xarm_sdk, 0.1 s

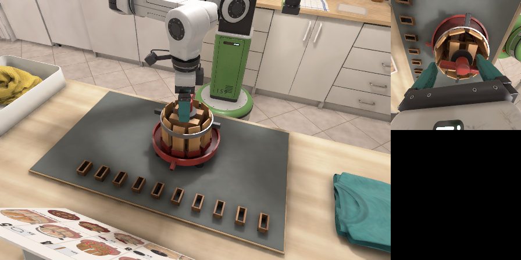R 765 -47 188, 0 0 -100, -97 -25 0, 94. Base. Camera 1292 97 614, -71 -15 -69, -24 97 5
arm.set_servo_cartesian([765.0, -46.6, 187.5, -179.9, -0.1, -75.4])
arm.set_gripper_position(846)
base.move(0.0, 0.0, 0.0)

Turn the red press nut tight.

arm.set_servo_cartesian([766.2, -7.3, 187.2, -179.9, -0.1, -69.9])
arm.set_gripper_position(847)
